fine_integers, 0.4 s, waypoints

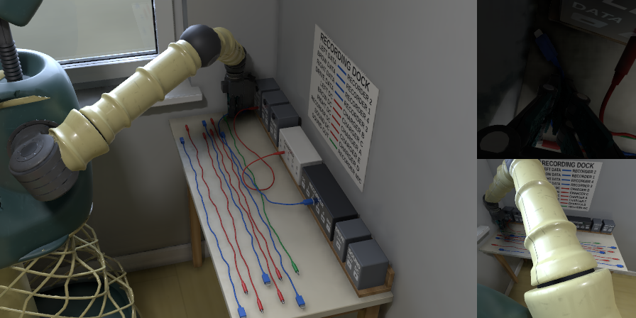R 778 302 782, 0 0 -100, -13 -99 0, 3. Base. Camera 76 -1419 1904, 31 75 -59, 92 -38 0
77795,30195,78216,-31315,2116,67,258,0,0,0

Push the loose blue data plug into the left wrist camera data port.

77368,30167,78684,-31289,1997,38,0,26,1,8
